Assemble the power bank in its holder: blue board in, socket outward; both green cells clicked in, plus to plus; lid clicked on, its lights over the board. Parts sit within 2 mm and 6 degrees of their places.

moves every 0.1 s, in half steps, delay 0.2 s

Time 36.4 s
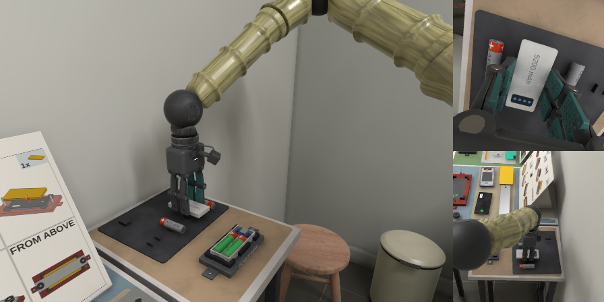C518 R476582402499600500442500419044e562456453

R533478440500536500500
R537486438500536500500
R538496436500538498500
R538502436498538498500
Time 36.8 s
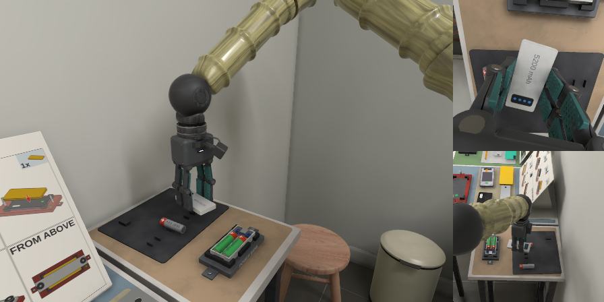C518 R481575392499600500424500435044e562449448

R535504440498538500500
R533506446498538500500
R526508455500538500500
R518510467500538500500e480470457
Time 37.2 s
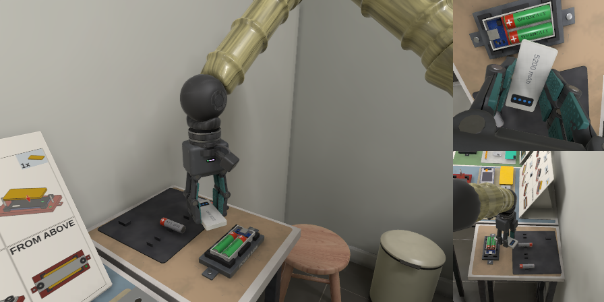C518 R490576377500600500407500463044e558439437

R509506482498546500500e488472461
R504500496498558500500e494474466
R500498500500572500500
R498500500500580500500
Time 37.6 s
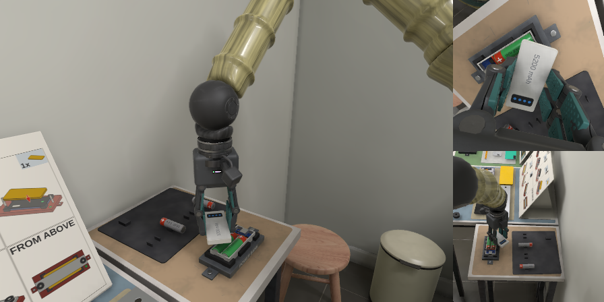C518 R494577371500600500400500490044e555434430

R498500498500572500500
R500498500500556500500e494472456
R500498502500530500500
hold
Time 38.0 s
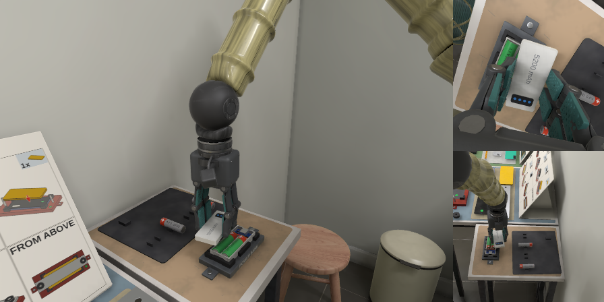C518 R493577371500600500411500545044e553428421

hold
hold
hold
R514502495
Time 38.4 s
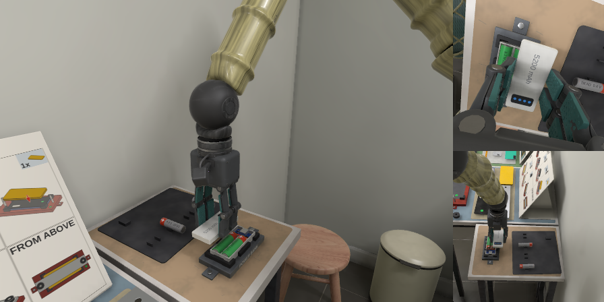C518 R493577372500600500418500557044e553425417

R528506494
R534510494
R534512494500502500500
R524516497
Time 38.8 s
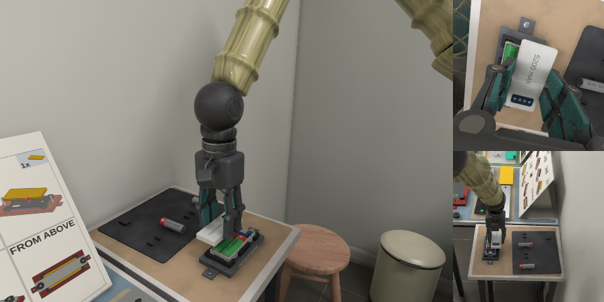C518 R497578371500600500417500556044e553424416

R514516497
R506514498
R502512498
R500510500
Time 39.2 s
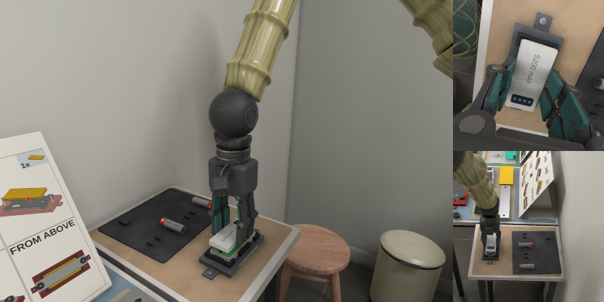C518 R502581370500600500418500557044e552423414

R500508500
hold
hold
R500500500500500500510
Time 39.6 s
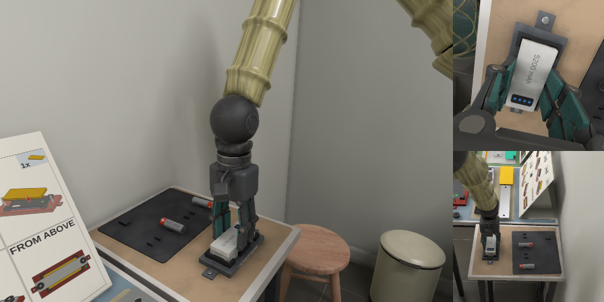C518 R502583370500600500418500557044e550424413

R500500500500500500508
hold
hold
hold
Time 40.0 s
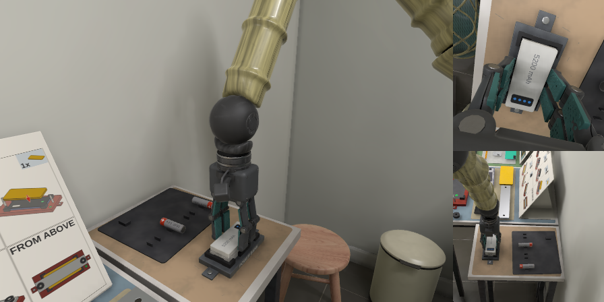C518 R502583370500600500418500557052e550424413

R500490498
R500480498
R500482498
hold
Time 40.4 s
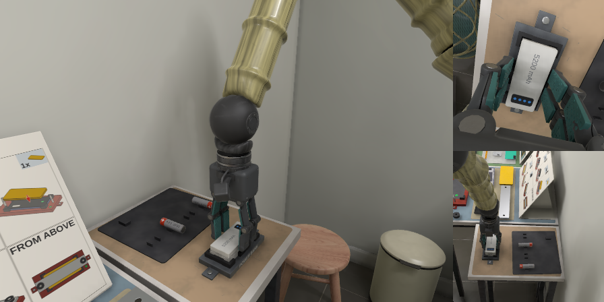C518 R502583370500600500418500557053e551424413

hold
R500498500500500500460
R500498500500500500460
R500500500500500500460
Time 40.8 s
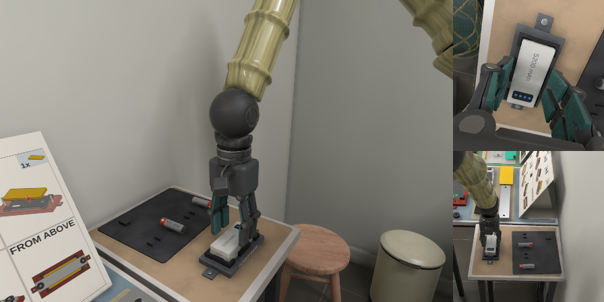C518 R502581370500600500418500557053e553423414

R500500498500500500468
hold
hold
R500500500
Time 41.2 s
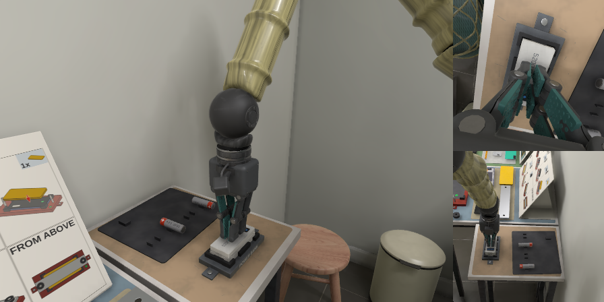C518 R502580370500600500418500557000e553423414

hold
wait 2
R500506500
R500512500
R500516500e483502481
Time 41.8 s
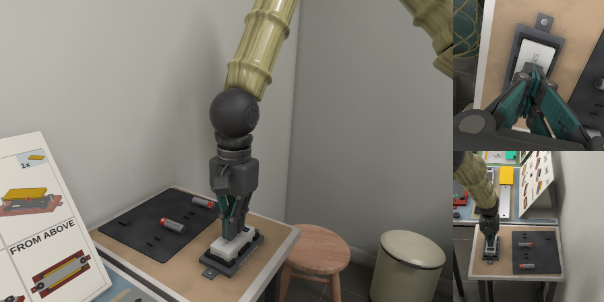C518 R502581370500600500418500557000e552423414

R500518498e479502481
R500522498e479506487
R500528498e475510487
R500532500e473514489
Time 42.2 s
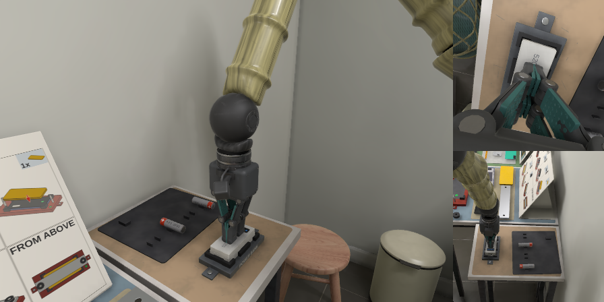C518 R502582370500600500418500557000e550423412

R500534500e471514488
R500536500e471516488
Re473516489
hold
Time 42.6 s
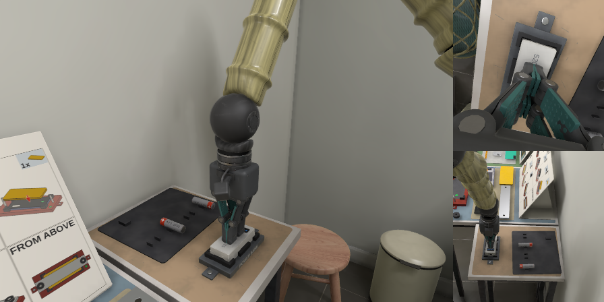C518 R502583370499600500418499557000e550423411

hold
R500510498
R500484500500500500540
R500462500502500508540
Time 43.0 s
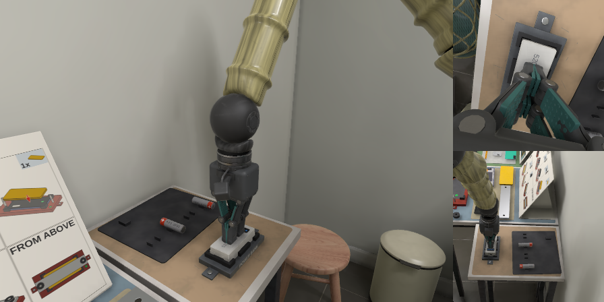C518 R502583370499600500418499557000e550423411

R502446500501500518540
R504442506503500522540
R501442512505500522539
R501442516505500522500e572446456
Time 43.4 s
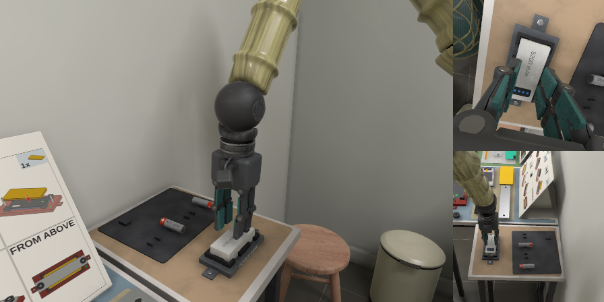C518 R502574370491600501418492557040e562415408

R503442518503500522500e575450454
R503452518503500518500e564460461
R503464516503500514500e550472469
R499482510502500508500e527484479
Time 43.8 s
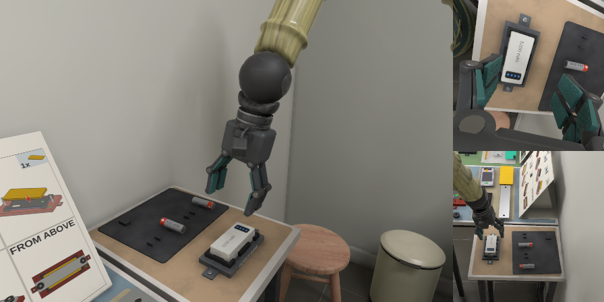C518 R503563374476597504420478557080e575406401

R500494504
hold
hold
hold
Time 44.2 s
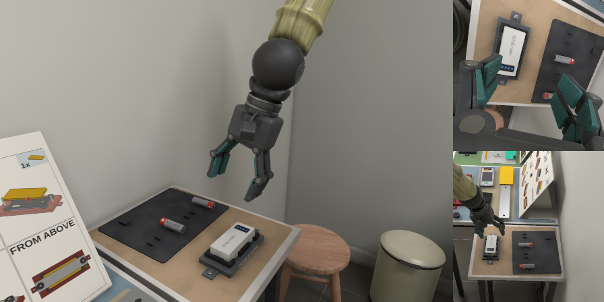C518 R503558376469595505422472556080e582403398

hold
hold
hold
hold
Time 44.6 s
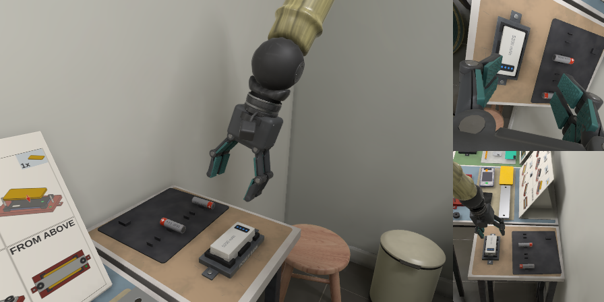C518 R503558376470595505422472556080e582403398

hold
hold
hold
hold
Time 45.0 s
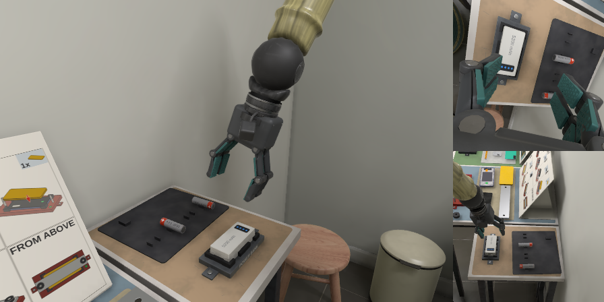C518 R503558376470595505422472556080e582403398

hold
hold
hold
hold
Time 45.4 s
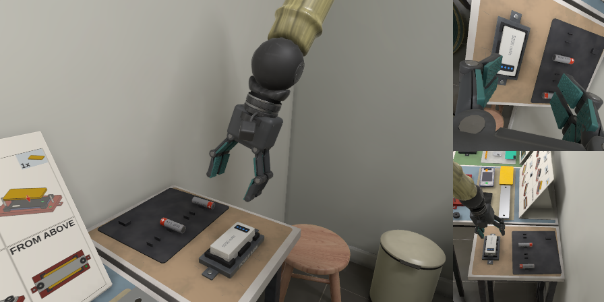C518 R503558376470595505422472556080e582403398

done
